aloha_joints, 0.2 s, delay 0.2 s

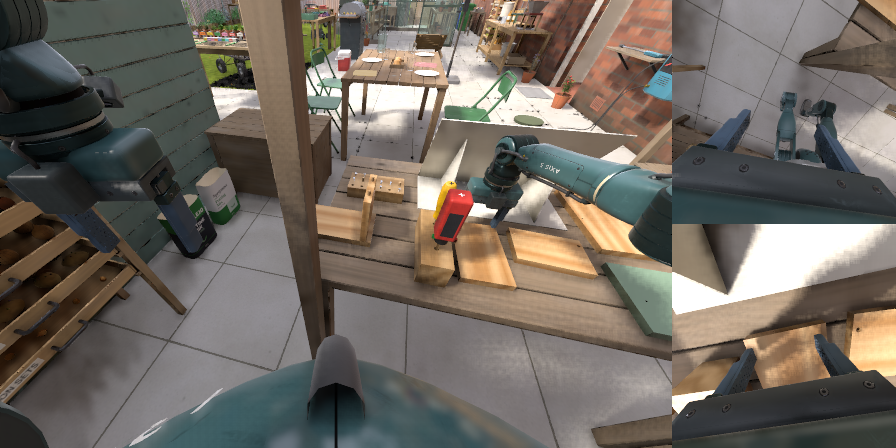R joints 83 38 -96 46 -86 79 -161, 598 -386 44, 0 1 -100, -21 -98 -1, 82. L joints 131 60 -100 130 -57 97 -110, 299 216 294, -1 -1 -100, 0 -100 1, 89. Torso joints 349. Base. Head 0 44. Camera 111 0 500, 72 0 -70, 0 -100 0
[2.289, 1.054, -1.745, 2.261, -1.003, 1.693, -1.925, 0.81, 1.448, 0.671, -1.676, 0.802, -1.507, 1.371, -2.803, 0.74, 0.349, 0.000, 0.000, 0.000, 0.000, 0.768]

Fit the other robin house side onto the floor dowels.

[2.289, 1.054, -1.745, 2.260, -1.003, 1.693, -1.925, 0.81, 1.443, 0.671, -1.676, 0.799, -1.508, 1.365, -2.804, 0.74, 0.349, 0.000, 0.000, 0.000, 0.000, 0.768]
